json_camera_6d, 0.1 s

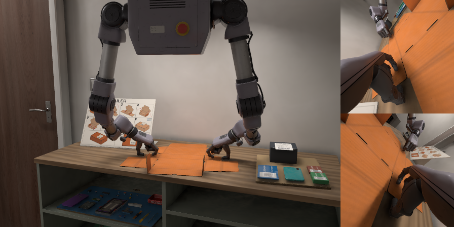R 240 225 1642, -4 89 45, -96 -16 23, 24, tips 16 19 108, 23 74 110, 5 43 74, -11 40 66, -27 37 59. L -113 218 1704, 15 90 42, -99 12 11, 24, tips 15 -19 108, 23 -73 110, 5 -43 74, -11 -40 66, -27 -38 59. Base. Camera 498, -1 -99 -17
{"right": {"position": [0.240, 0.225, 1.642], "rotation": [-0.280, 0.427, -0.860, -0.959, -0.161, 0.232], "gripper": 0.024, "thumb": [0.016, 0.019, 0.108], "index": [0.023, 0.074, 0.110], "middle": [0.005, 0.043, 0.074], "ring": [-0.011, 0.040, 0.066], "little": [-0.027, 0.037, 0.059]}, "left": {"position": [-0.113, 0.218, 1.704], "rotation": [-0.045, 0.430, -0.902, -0.987, 0.118, 0.106], "gripper": 0.024, "thumb": [0.015, -0.019, 0.108], "index": [0.023, -0.073, 0.110], "middle": [0.005, -0.043, 0.074], "ring": [-0.011, -0.040, 0.066], "little": [-0.027, -0.038, 0.059]}, "base": [0.000, 0.000, 0.000]}

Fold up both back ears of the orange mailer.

{"right": {"position": [0.237, 0.229, 1.643], "rotation": [-0.280, 0.427, -0.860, -0.959, -0.160, 0.233], "gripper": 0.024, "thumb": [0.015, 0.019, 0.109], "index": [0.024, 0.074, 0.110], "middle": [0.005, 0.043, 0.075], "ring": [-0.011, 0.040, 0.066], "little": [-0.027, 0.037, 0.059]}, "left": {"position": [-0.110, 0.221, 1.704], "rotation": [-0.045, 0.430, -0.902, -0.988, 0.117, 0.105], "gripper": 0.024, "thumb": [0.015, -0.020, 0.108], "index": [0.024, -0.073, 0.110], "middle": [0.005, -0.043, 0.074], "ring": [-0.011, -0.040, 0.066], "little": [-0.027, -0.038, 0.060]}, "base": [0.000, 0.000, 0.000]}
